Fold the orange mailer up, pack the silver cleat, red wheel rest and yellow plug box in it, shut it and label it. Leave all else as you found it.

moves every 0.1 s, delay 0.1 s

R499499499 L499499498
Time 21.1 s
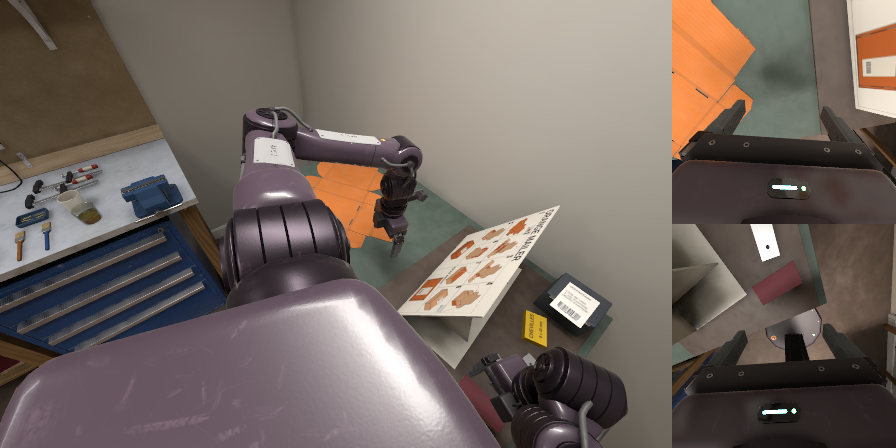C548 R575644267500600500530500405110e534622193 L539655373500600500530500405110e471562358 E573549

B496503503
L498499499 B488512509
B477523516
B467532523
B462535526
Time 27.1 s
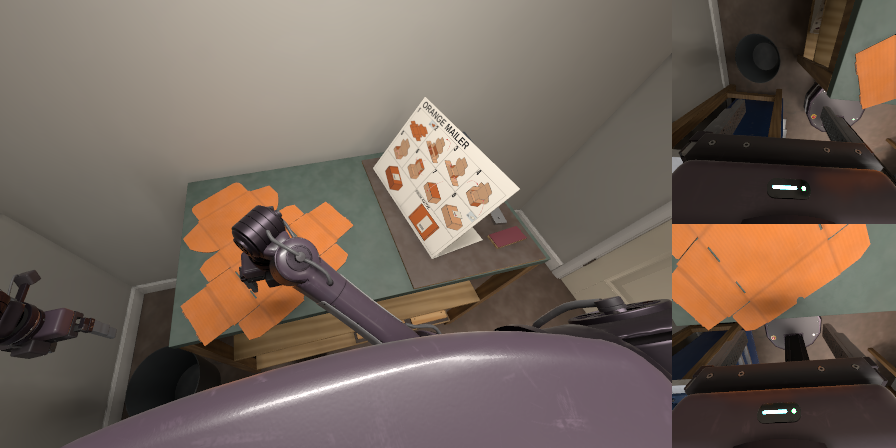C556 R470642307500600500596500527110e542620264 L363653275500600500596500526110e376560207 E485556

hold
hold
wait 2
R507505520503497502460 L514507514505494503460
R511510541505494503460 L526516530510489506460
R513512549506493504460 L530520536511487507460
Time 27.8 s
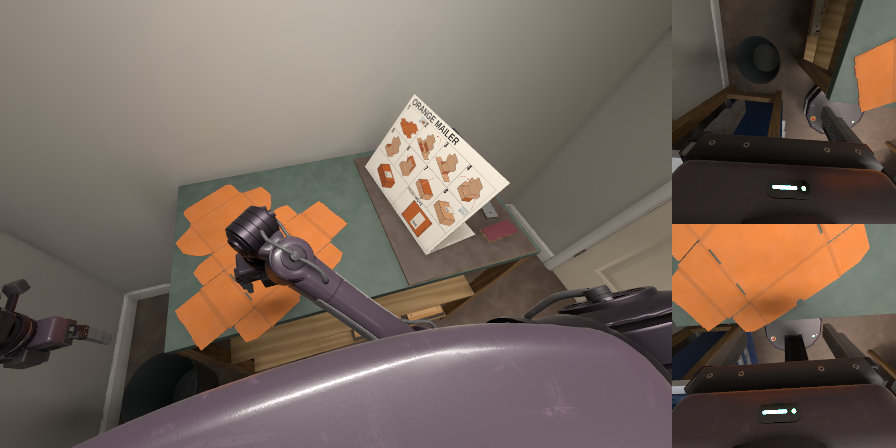C556 R471644314499600503595500531110e543620266 L367656278497600505594501533110e378565206 E484556

R513511550506492504500 L529519537511487507460
R513511549507493504500 L529519535512487506460
R512511547507493504460 L528518534512487506460
R512511547507493504460 L528518534511487507460
R512511548507493504460 L528518534511486507460
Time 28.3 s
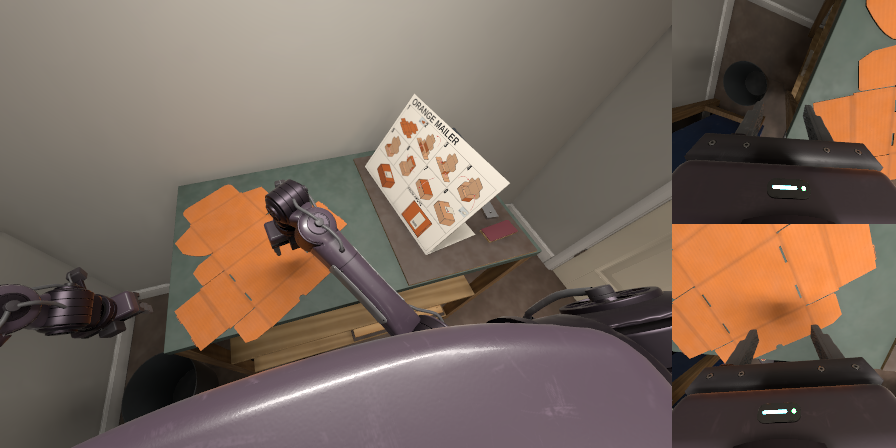C556 R476650338491599512590503543068e543620269 L380666296483596521584503554050e383581208 E484556

R512511548507493504460 L528519534512486507465
R512511548507493504460 L526517532511488507500
R512510548507493504500 L516510518507493504500
R511511548507492504500 L505502505
R508513547507492504500
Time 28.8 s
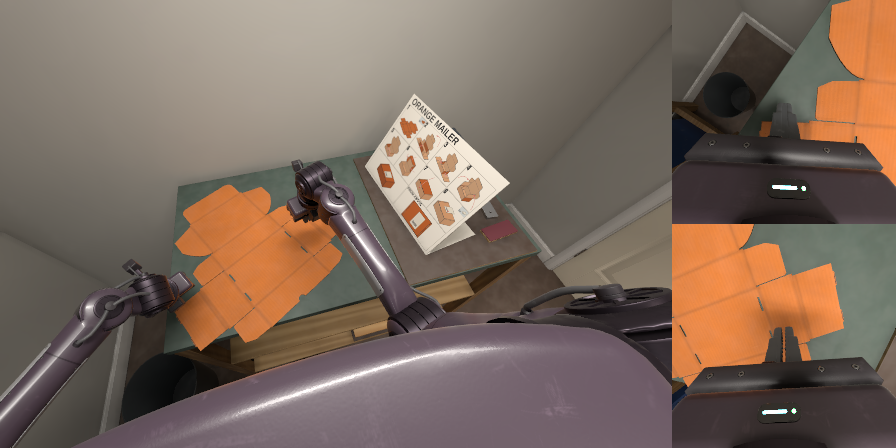C556 R482656365482596521583503555000e539617276 L393675312467589532570500572000e392597214 E484556

R504515546507493504500 L501500498
R498520544507493504500
R491524540507493504500
R485525532506494504500
R481524524506494503500
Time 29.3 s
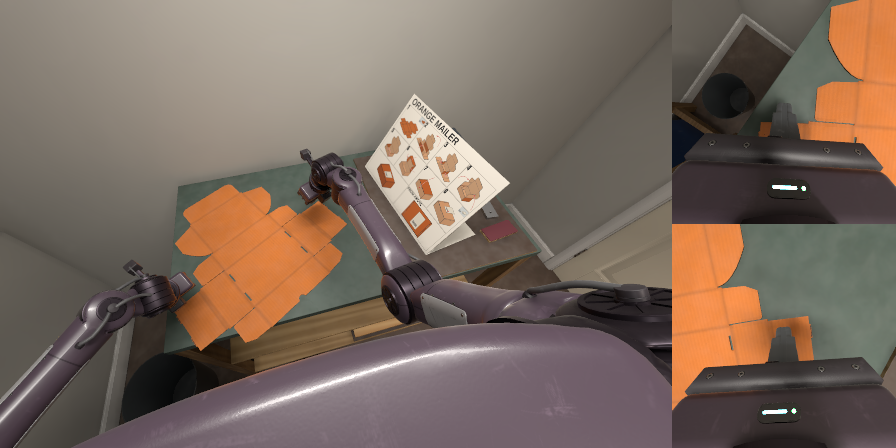C556 R481667390471591529574502567000e537608292 L393675313467588533570500572000e392596214 E484556

R484519515505496502500
R493508506
hold
hold
hold
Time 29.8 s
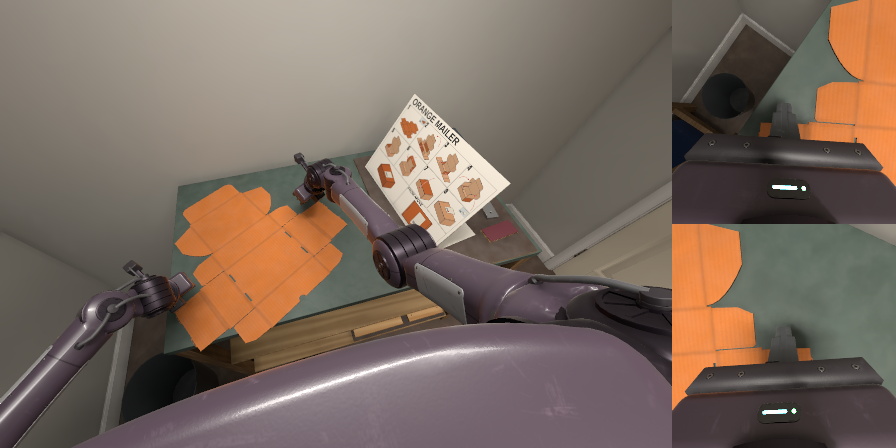C556 R475675397467589533570500571000e533599302 L393675312467588533570500572000e392596213 E484556

hold
hold
R502498497 L501499499
L502498499
hold
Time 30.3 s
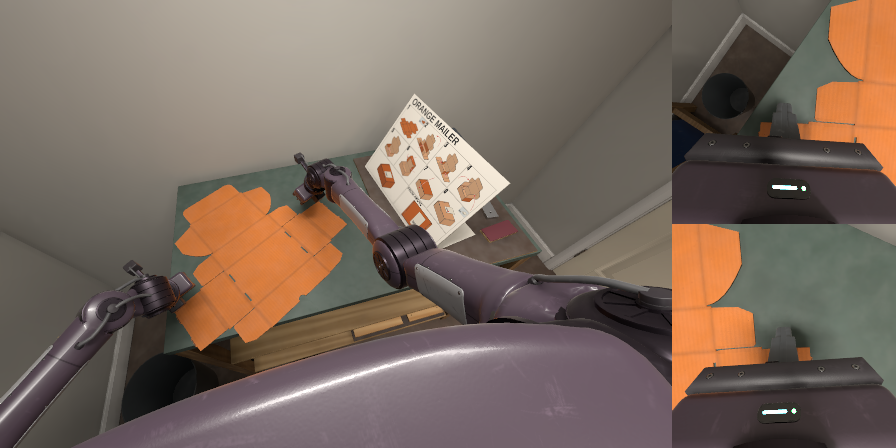C556 R475675397467588533570500571000e533600302 L393675312467588533570500572000e392596213 E484556

hold
hold
R505510497 L504510497
R508519494 L507519495
R510516492 L508516494
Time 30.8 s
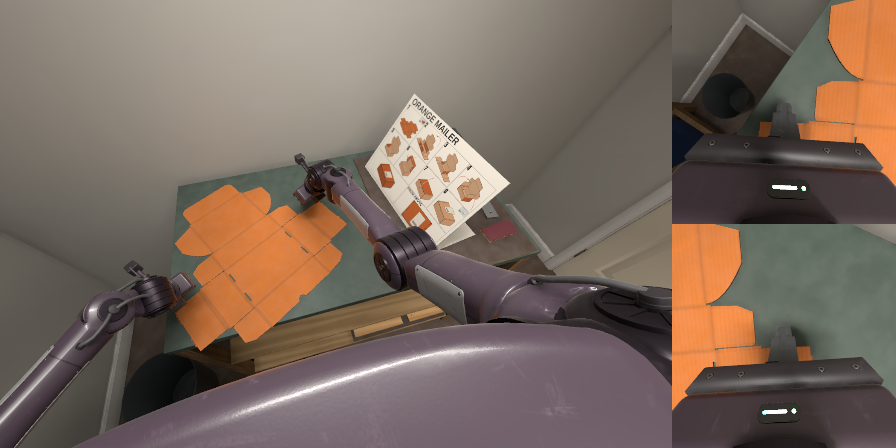C556 R475677397467588533570500571000e533600302 L393677312467588533570500572000e392596214 E484556

R511507491 L508507494
R519502484500503501500 L509502494500503501500
R530501476500507500500 L511501496500507500500
R536501472500508500500 L514501497500509500500
R536501472499508500500e516524461 L515501498499509500500
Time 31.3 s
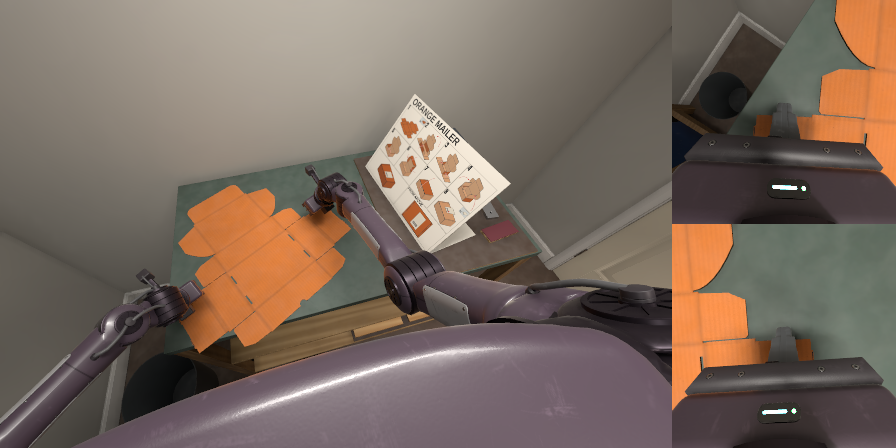C556 R484681390468588535574500568000e540610291 L397681310467588535573500568000e392596213 E484556

R535501473499509500500e513518463 L515501500499509499500
R533501473500509500500 L514501501499509499500
R533501473500509500500 L514501500500509499500
R533501472499508499500 L516501500500508499500
R533501471499508499500 L517501501500508499500
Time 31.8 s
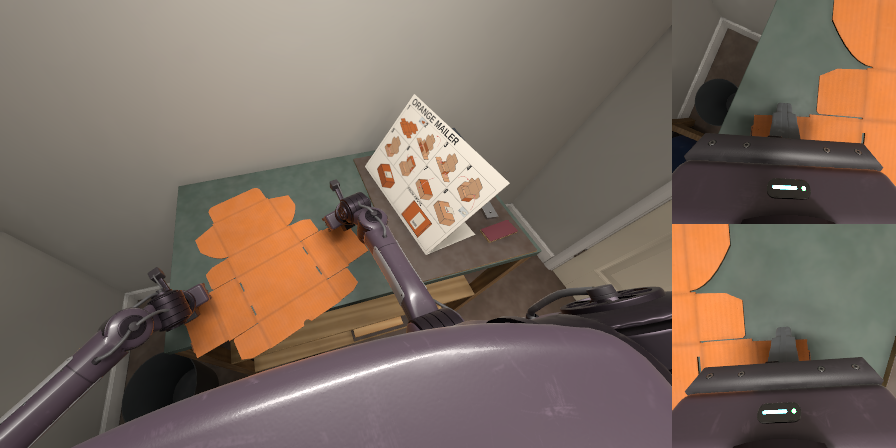C556 R502681376473588540583500555000e549620270 L403682311473588539583500555000e390594213 E484556

R534501471499509500500 L519501501500509500500
R533501471499509500500 L519501501500509499500
R531501471500508499500 L520501501500509499500e499500505
R530501471500508499500 L519501502500509500500
R530502470499509500500 L521501502500509499500
